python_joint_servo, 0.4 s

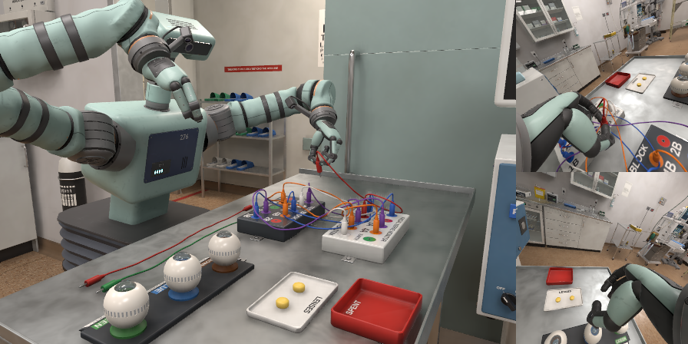R joints 123 104 -71 124 -124 103 -115, 477 -300 1136, 27 34 -90, 77 -64 -1, 11, tips 15 23 91, 15 56 92, 6 36 62. L joints 108 67 -75 110 108 -56 71, 533 44 1012, -17 -40 -90, -92 40 0, 1, tips 16 -30 90, 15 -49 91, 5 -38 53. Torso joints 155. Base. Camera 887 -785 1194, -52 83 -21, 85 53 0
right.servo_j([2.143, 1.810, -1.232, 2.167, -2.158, 1.802, -2.002])
right.gripper.move(0.011)
right.move_thumb(0.015, 0.023, 0.091)
right.move_index(0.015, 0.056, 0.092)
right.move_middle(0.006, 0.036, 0.062)
left.servo_j([1.878, 1.172, -1.312, 1.915, 1.888, -0.979, 1.242])
left.gripper.move(0.001)
left.move_thumb(0.016, -0.030, 0.090)
left.move_index(0.015, -0.049, 0.091)
left.move_middle(0.005, -0.038, 0.053)
torso.move(0.155)
base.move(0.000, 0.000, 0.000)

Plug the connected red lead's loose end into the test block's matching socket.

left.servo_j([1.731, 1.040, -1.290, 1.965, 1.703, -0.729, 1.333])
left.gripper.move(0.000)
left.move_thumb(0.018, -0.047, 0.079)
left.move_index(0.019, -0.032, 0.079)
base.move(0.000, 0.000, -0.001)
